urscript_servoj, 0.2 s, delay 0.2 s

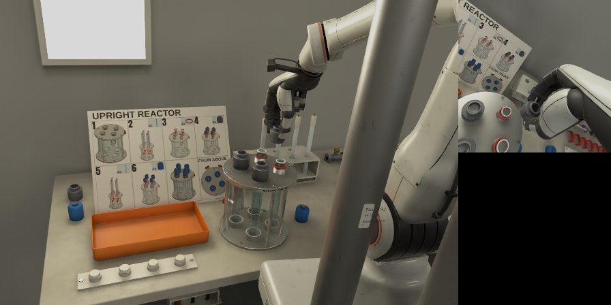R joints -7 -18 130 -10 36 -7, 515 76 274, 0 0 -100, 99 10 0, 32, tips 22 41 176, 34 95 178, 9 94 178, -14 61 79, -31 59 72. Torso joints 494. Base. Camera -405 374 642, 89 -16 -42, -15 -99 7
servoj([-0.1241, -0.3061, 2.2627, -0.1825, 0.6210, -0.1227])
rq_move(194)
set_thumb([0.022, 0.041, 0.176])
set_index([0.034, 0.095, 0.178])
set_middle([0.009, 0.094, 0.178])
set_ring([-0.014, 0.061, 0.079])
set_little([-0.031, 0.059, 0.072])
set_torso([0.494])
set_base([0.000, 0.000, 0.0000])

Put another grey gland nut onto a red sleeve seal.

servoj([-0.3530, -0.3308, 2.2740, -0.6460, 0.7546, 0.5422])
rq_move(222)
set_thumb([0.023, 0.067, 0.168])
set_index([0.032, 0.083, 0.175])
set_middle([0.009, 0.081, 0.173])
set_base([0.000, 0.000, -0.0001])
